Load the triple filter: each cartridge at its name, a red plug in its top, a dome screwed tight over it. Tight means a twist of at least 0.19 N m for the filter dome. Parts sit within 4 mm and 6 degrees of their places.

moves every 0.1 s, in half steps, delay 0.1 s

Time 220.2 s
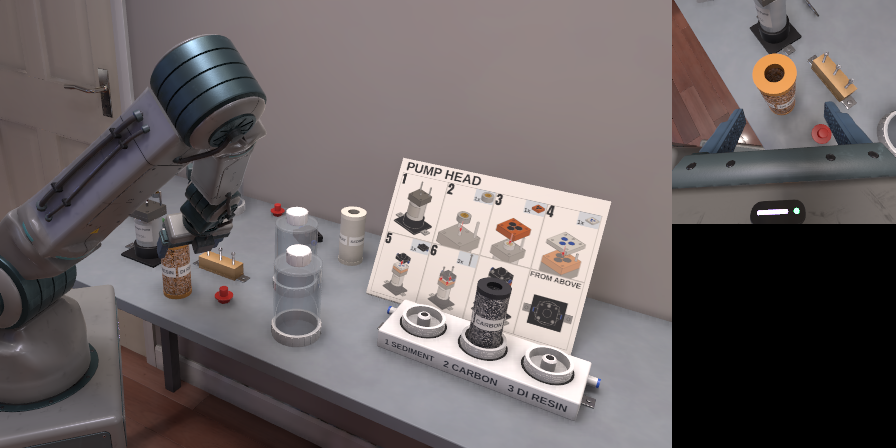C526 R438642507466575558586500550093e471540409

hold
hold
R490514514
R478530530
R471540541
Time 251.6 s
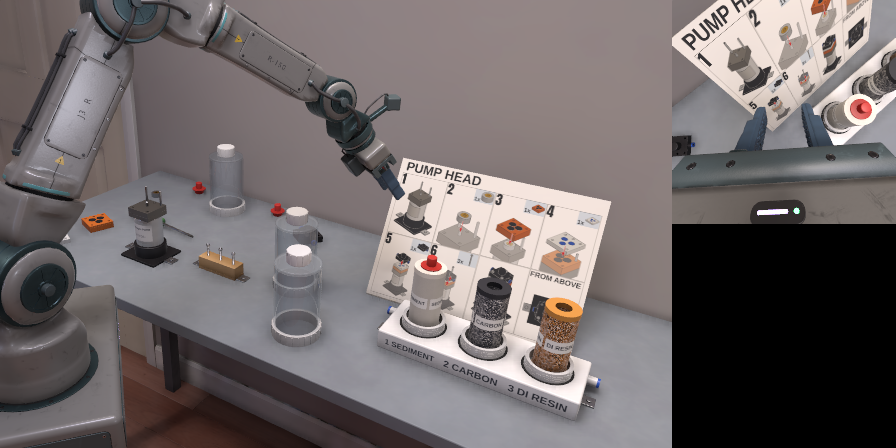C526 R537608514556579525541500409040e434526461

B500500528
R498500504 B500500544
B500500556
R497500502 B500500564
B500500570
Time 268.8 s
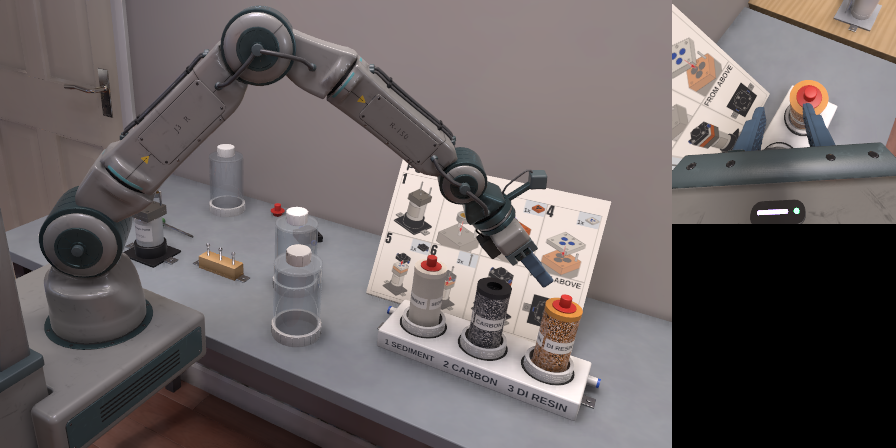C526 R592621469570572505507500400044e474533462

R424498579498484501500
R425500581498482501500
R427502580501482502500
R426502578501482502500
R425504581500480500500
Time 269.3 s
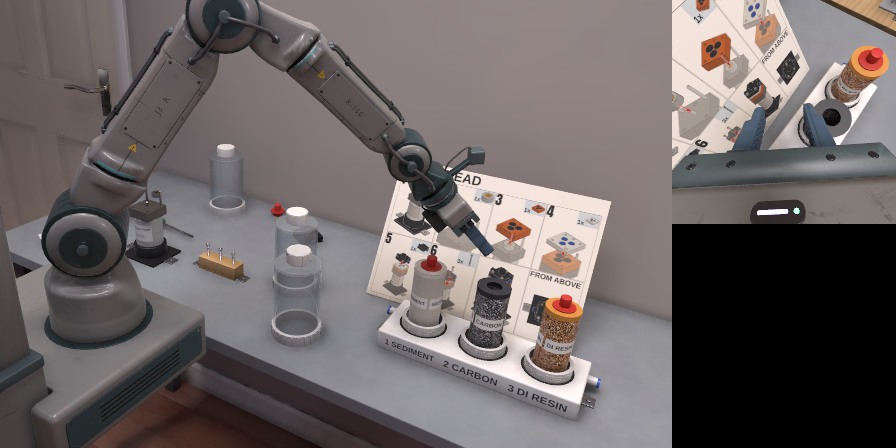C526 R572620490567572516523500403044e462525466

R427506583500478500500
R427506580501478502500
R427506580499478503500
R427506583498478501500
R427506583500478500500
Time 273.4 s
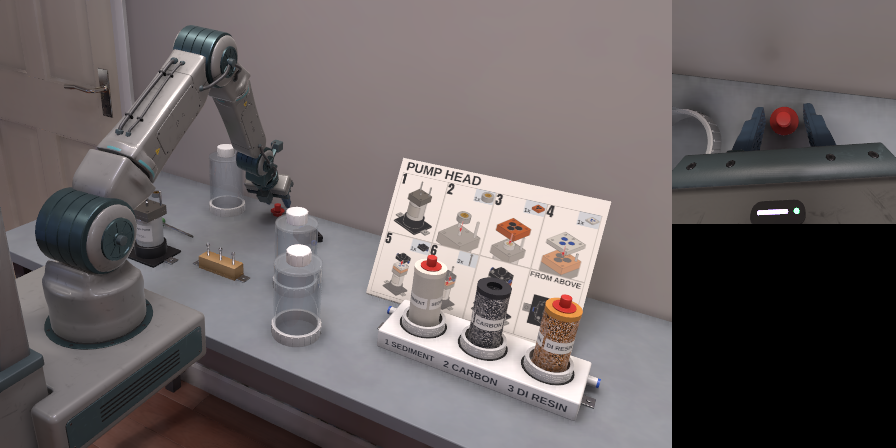C526 R474665619520575564595500470044e447555527

hold
hold
R500498500500500500460
R500500500500500500460
R500500500500500500463
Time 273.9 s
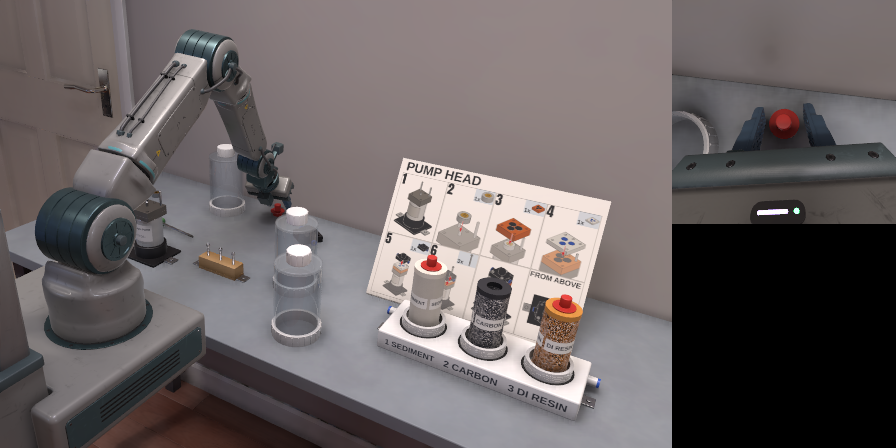C526 R474666620520574564595500470021e447556527

hold
hold
hold
R504480495
R507456489
R518436472500504500500
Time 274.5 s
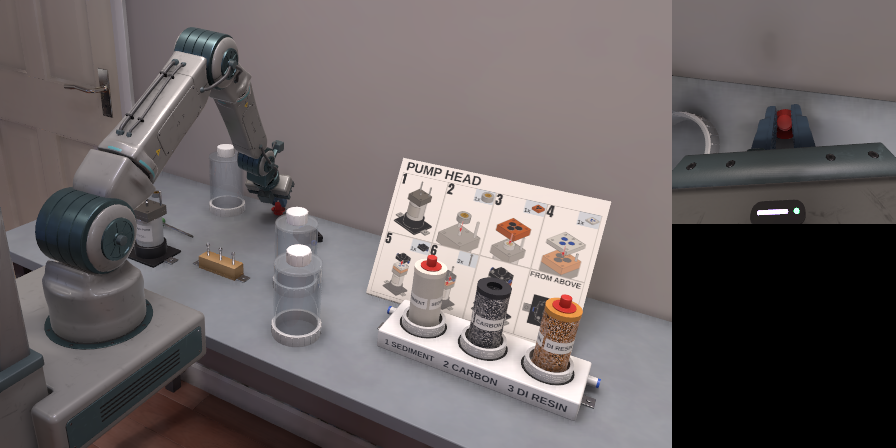C526 R475661619520574564595500470016e446553525

R532428457500508500500
R547430438500510500500
R554436427500514500500
R557444420500516500500
R557450418500518500500
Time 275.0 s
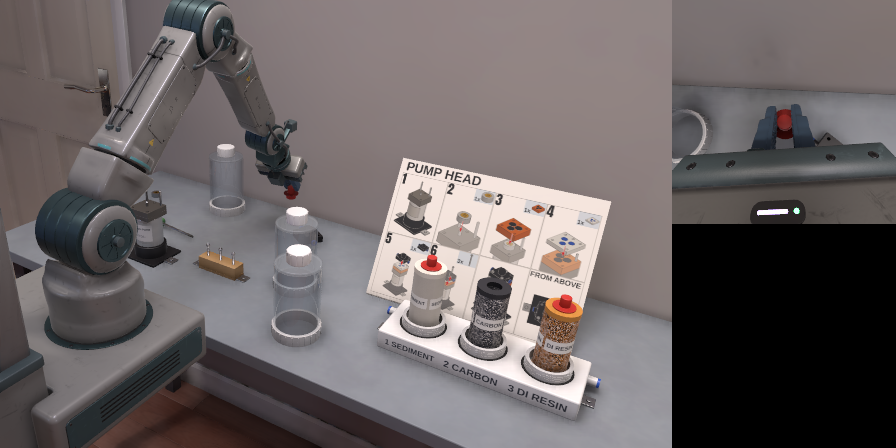C526 R487644602527574561592500460016e447537510

R561454416500518500500
R561454416500520500500
R561456416500520500500
R561456416500520500500
R562456415498522501500
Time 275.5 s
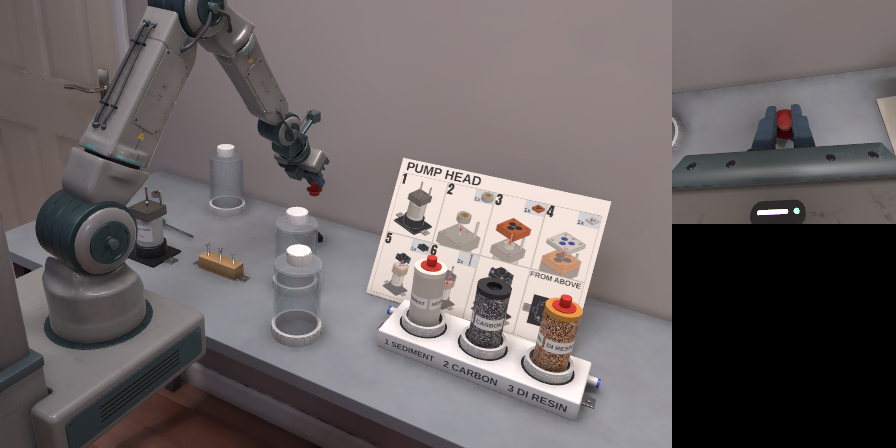C526 R503631578538574556583500444016e446526493

R561454416498524501500
R561456416500524500500
R564458416500524500500
R566464412500524500500
R568470411499524498500
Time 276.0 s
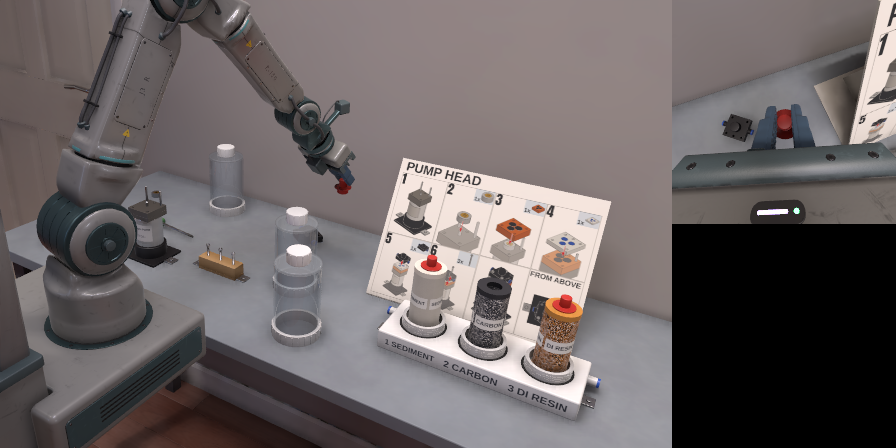C526 R519620555548574546568501427016e442520481

R569476410499524498500
R569480413500524500500
R569486410500524500500
R570490408500524500500
R571492409500522500500
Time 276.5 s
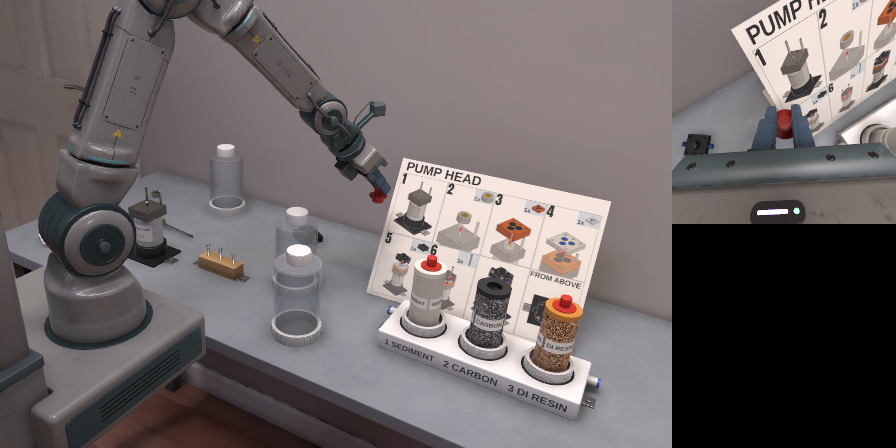C526 R538615530558574534550501414016e443518475

R569496410498522501500
R568500409498522501500
R568500409499522498500
R570502408499522498500
R569502410500520500500e535512492
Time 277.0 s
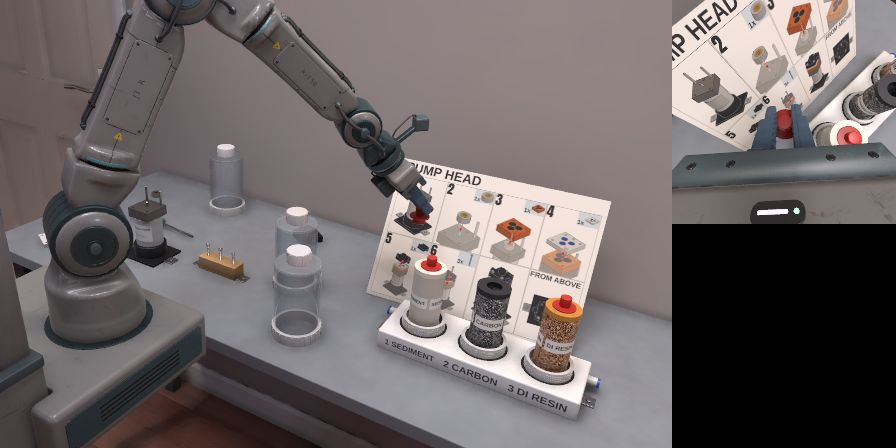C526 R556614504563574521532500405016e451520471

R568506411500518500500
R568506409500518500500
R566508412500518500500
R561510420500516500500
R551512431499512498500
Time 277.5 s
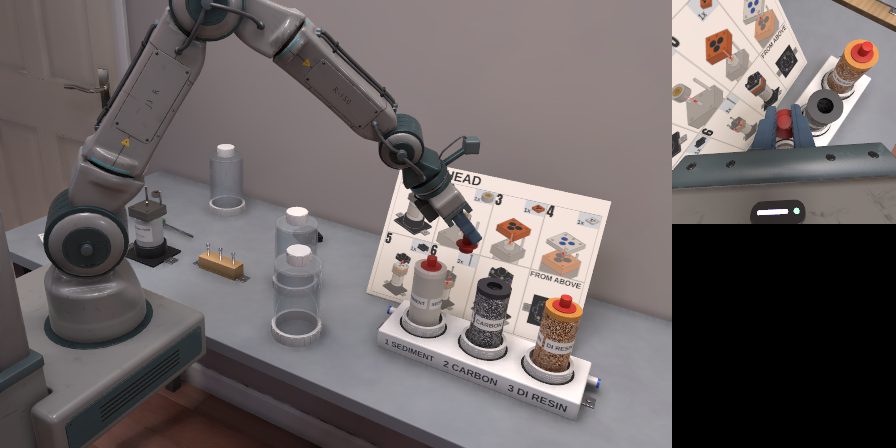C526 R574616481565575511516500401016e462525466

R543512443499508498500
R530514461500506500500
R520512476
R510508489
hold
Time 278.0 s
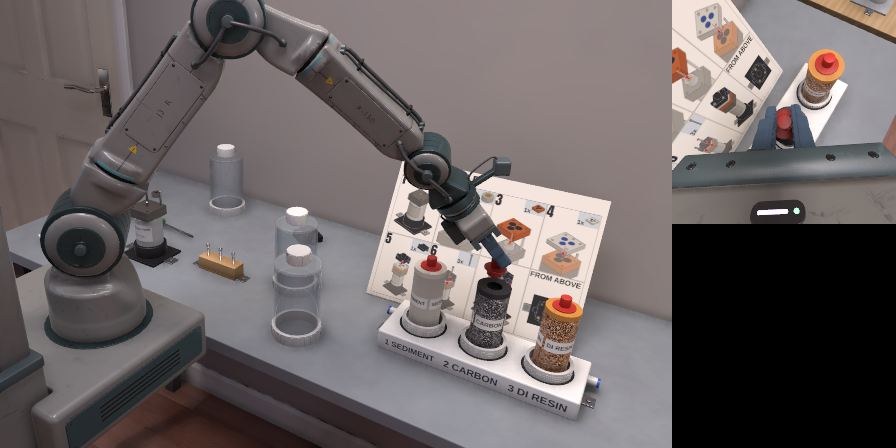C526 R581620470566575508511500401016e469529462

R498500501
hold
hold
hold
R503512498
R504522495
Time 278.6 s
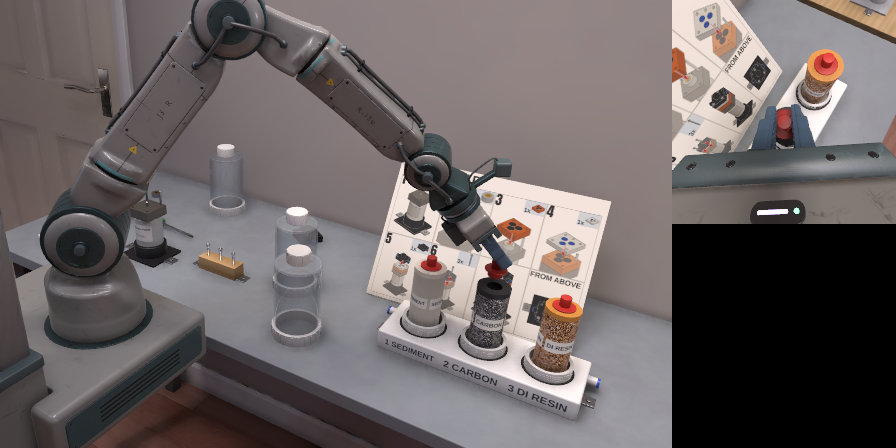C526 R581621471566575508512500401016e469529462

R504524495
R501516497
R498514501
R500516500
R500520500
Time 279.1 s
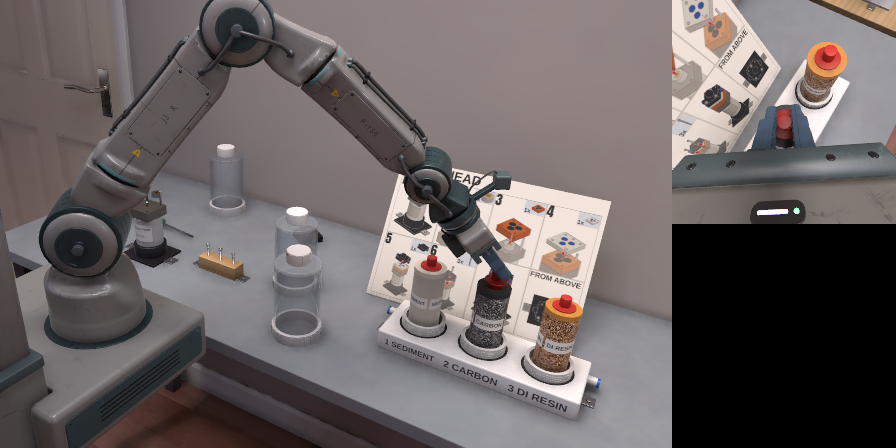C526 R582625470566574508512500401016e472531461

R500526500500500500500
R500532500
R500534500
R500530500
R500526500
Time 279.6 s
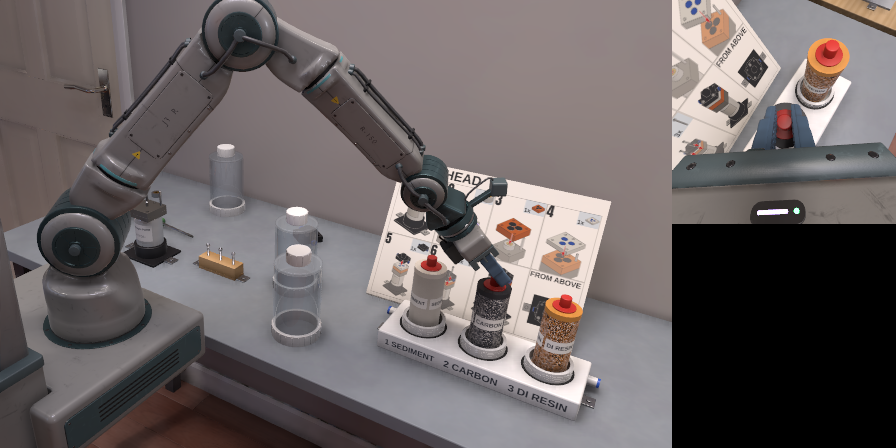C526 R582627470568573508511500401016e473531460

R500516500
R500506500
R500504500
hold
hold
R500502500500500500524
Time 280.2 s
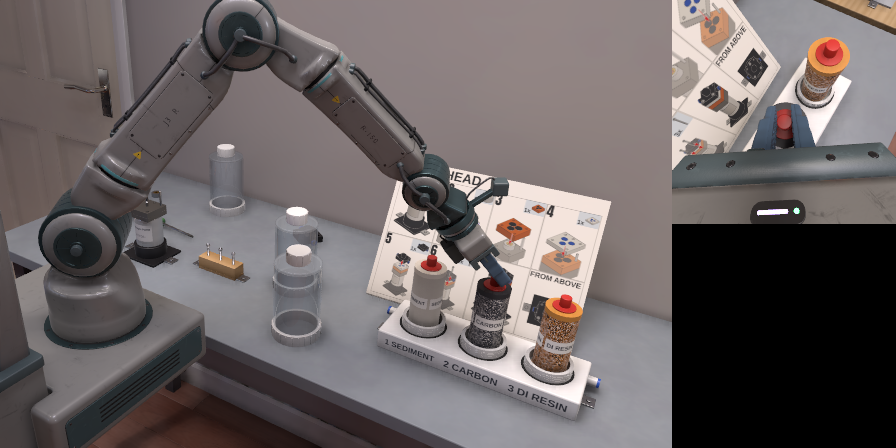C526 R582627470567574508511500401016e473531460

hold
R502502499
hold
hold
hold
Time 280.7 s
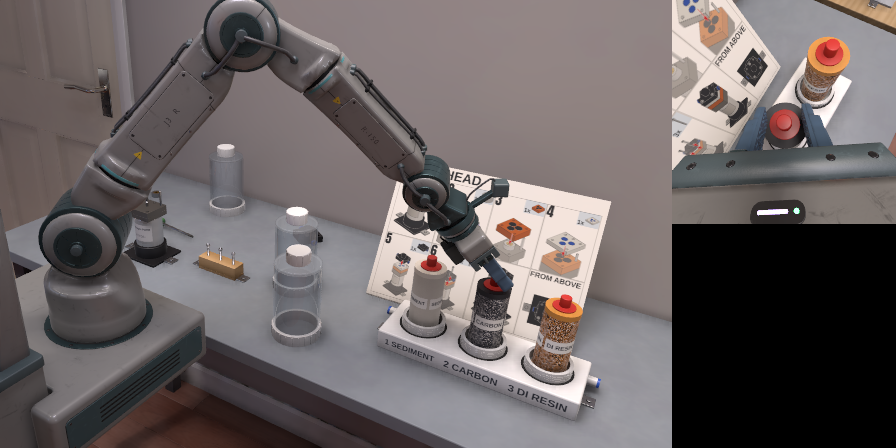C526 R582628470567574508511500401040e473531460

R500496500
R500484500e499484503
R498466501e499466503
R498452501e498456501
R500446500e495454503
R500450500e497456502
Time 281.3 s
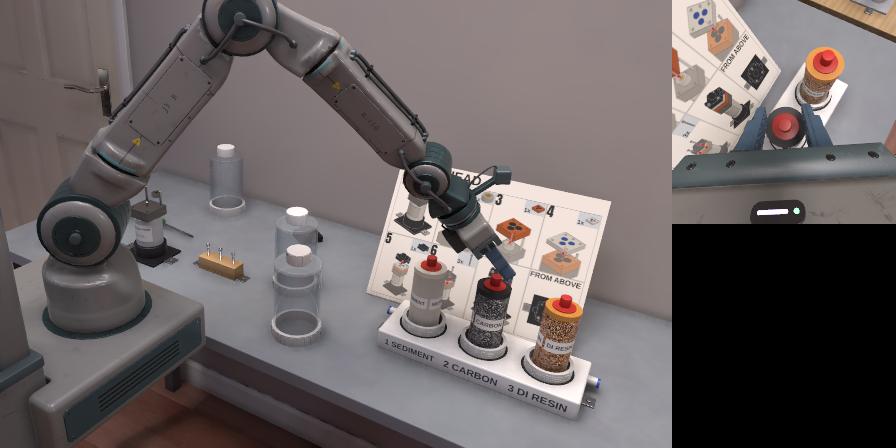C526 R582619470567574508512500401040e472523461

R499460503e501460502
R500464500e503462501
R500464500e502462499
R500472500e505464497
R500488500e508478498
